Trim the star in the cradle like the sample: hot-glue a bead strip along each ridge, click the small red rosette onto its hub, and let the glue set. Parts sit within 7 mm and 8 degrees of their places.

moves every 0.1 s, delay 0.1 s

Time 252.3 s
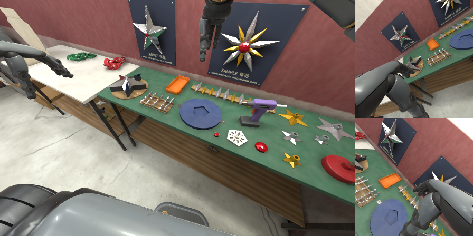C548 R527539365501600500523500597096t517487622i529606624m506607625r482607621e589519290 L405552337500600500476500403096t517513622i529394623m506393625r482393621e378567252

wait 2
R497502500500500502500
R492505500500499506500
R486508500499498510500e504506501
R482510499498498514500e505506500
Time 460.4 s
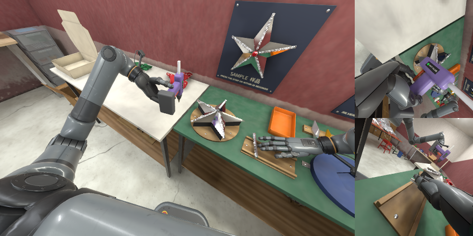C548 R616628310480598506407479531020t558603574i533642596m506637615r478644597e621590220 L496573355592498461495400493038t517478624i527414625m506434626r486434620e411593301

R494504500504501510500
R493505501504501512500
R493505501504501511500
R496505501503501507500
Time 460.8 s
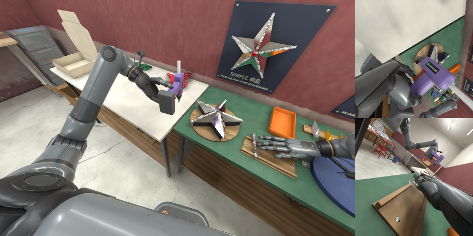C548 R614630311467594511412465531020t558603574i533642596m506637615r478644597e619593220 L496573355592498461495400493038t517478624i527414625m506434626r486434620e411593301

R498504500
hold
hold
hold
R500502500
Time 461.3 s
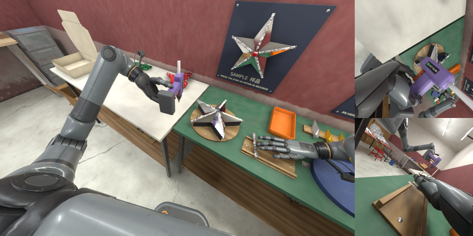C548 R613631311463592513413461531020t558603574i533642596m506637615r478644597e618595220 L496573355592498461495400493038t517478624i527414625m506434626r486434620e411593301

R500504500
R500504500 Lt500484496i501508500
R500503500 Li501508500
Rm500498501 Li501508500
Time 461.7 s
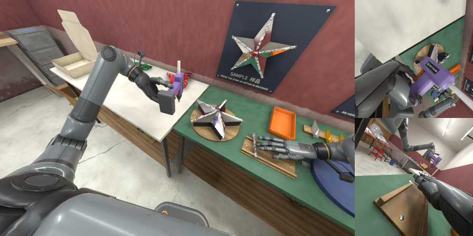C548 R613632311463592514413461531020t558603574i533642596m506638614r478644597e617596220 L496573355592498461495400493038t517478624i527414625m506434626r486434620e411593301

R501502499m500496503 Lt501484497i501508500
R503502498m500495504 Li501508500
R505502498 Li501508500
R506502497m500494504 Li501508500
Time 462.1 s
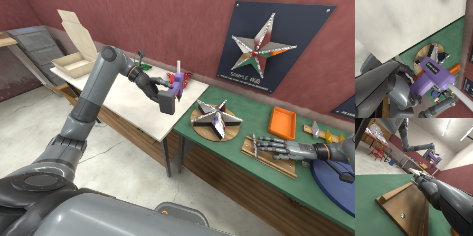C548 R613633311463592514413460531021t558603574i533642596m506639614r478644597e617596220 L496573355592498461495400493038t517478624i527414625m506434626r486434620e411593301

R507502497 Li500508500
R507502497m500494504
R506502498499500499500m500494504
R506501498m500497501
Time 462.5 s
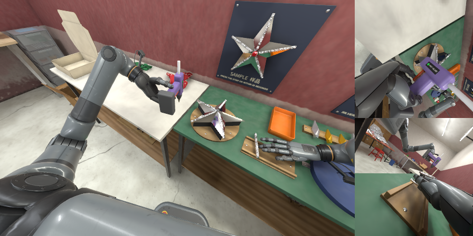C548 R616634309463592514414461531018t558603574i533642596m506633618r478644597e618596220 L496573355592498461495400493038t517478624i527414625m506434626r486434620e411593301

R506497498m500502498
R505490498m500504497
R503486498m500504498
R501490499
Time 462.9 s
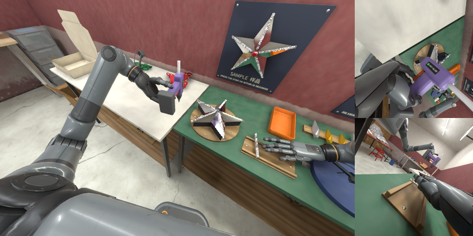C548 R618630309463592513413461531019t558603574i533642596m506635616r478644597e618594220 L496573355592498461495400493038t517478624i527414625m506434626r486434620e411593301

hold
hold
hold
R495492502499500498500
R489483505498499495500
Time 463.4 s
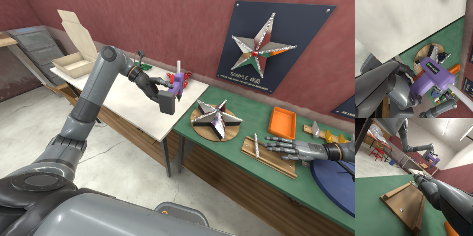C548 R619629309463592513413461531019t558603574i533642596m506636615r478644597e619594220 L496573355592498461495400493038t517478624i527414625m506434626r486434620e411593301

R481476509498498491500
R475473513497498489500
R470475515496498487500e510484509
R468479516495498486500
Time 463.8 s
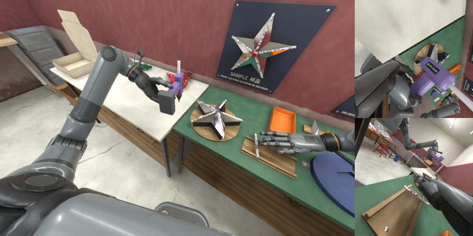C548 R612621312474596509409473531019t558603574i533642596m506636615r478644597e621590221 L496573355592498461495400493038t517478624i527414625m506434626r486434620e411593301

R469482516496498487500
R472484515497498488500
R479488511497498491500
R485492507498499494500
